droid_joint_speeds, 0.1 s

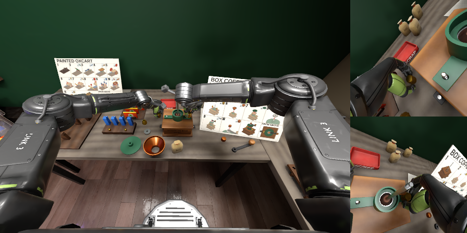R joints 97 18 -105 93 -120 88 -69, 546 -71 115, 0 1 -100, 85 -53 0, 26, tips 16 26 124, 23 67 125, 6 68 125, -10 40 60, -22 41 55. L joints 87 27 -110 75 66 -38 45, 626 110 24, 0 0 -100, -94 34 0, 29, tips 15 -25 124, 24 -69 125, 7 -69 125, -10 -40 66, -21 -39 60. Torso joints 369. Base. Head 0 47. Camera 104 1 558, 69 0 -73, 0 -100 0

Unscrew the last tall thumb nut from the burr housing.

[-0.09, -0.35, 0.09, -0.56, 0.32, 0.57, 0.77, 0.78, -0.007, -0.021, 0.002, 0.000, 0.000, 0.000, 0.000, 0.000, 0.000, 0.000, 0.000, 0.000, 0.000, 0.000, 0.000, 0.00, 0.00, 0.00, 0.00, 0.00, 0.00, 0.00, 0.70, 0.000, 0.000, 0.000, 0.000, 0.000, 0.000, 0.000, 0.000, 0.000, 0.000, 0.000, 0.000, 0.000, 0.000, 0.000, 0.000, 0.000, 0.000, 0.00, 0.00, 0.00]
